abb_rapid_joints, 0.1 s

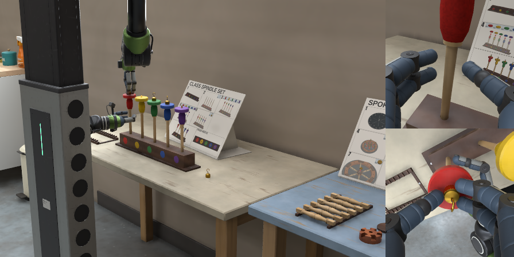R joints -52 20 77 9 -60 166, 420 242 261, -2 -3 -100, -43 -90 3, 13, tips 0 -15 145, 12 14 146, -12 14 146. L joints 18 -16 51 130 -65 -63, 412 239 145, 97 24 -1, 24 -97 0, 27, tips 0 23 146, 12 -22 146, -12 -22 147. Torso joints 837. Base. Camera -1139 -1610 740, 70 66 -26, 68 -73 0
T_ROB_R: MoveAbsJ [-52.3,20.3,77.1,8.8,-60.1,166.1], vmax, fine, tool0;
T_ROB_R: g_MoveTo 12.8;
T_ROB_R: Set_thumb [0.0,-15.4,144.7];
T_ROB_R: Set_index [11.5,14.4,145.9];
T_ROB_R: Set_middle [-11.5,14.5,146.4];
T_ROB_L: MoveAbsJ [18.2,-15.6,50.9,129.7,-65.4,-63.4], vmax, fine, tool0;
T_ROB_L: g_MoveTo 27.5;
T_ROB_L: Set_thumb [0.0,22.7,145.7];
T_ROB_L: Set_index [11.5,-21.9,146.1];
T_ROB_L: Set_middle [-11.5,-21.9,146.7];
Set_torso [836.6];
Set_base [0.0,0.0,0.0];

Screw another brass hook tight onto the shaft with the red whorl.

T_ROB_R: g_MoveTo 0.0;
T_ROB_R: Set_thumb [0.0,-5.7,140.6];
T_ROB_R: Set_index [11.5,6.3,143.3];
T_ROB_R: Set_middle [-11.5,5.8,143.3];
T_ROB_L: g_MoveTo 27.1;
T_ROB_L: Set_thumb [0.0,22.6,145.7];
T_ROB_L: Set_index [11.5,-22.1,146.0];
T_ROB_L: Set_middle [-11.5,-22.0,146.6];
Set_base [0.1,0.0,0.0];
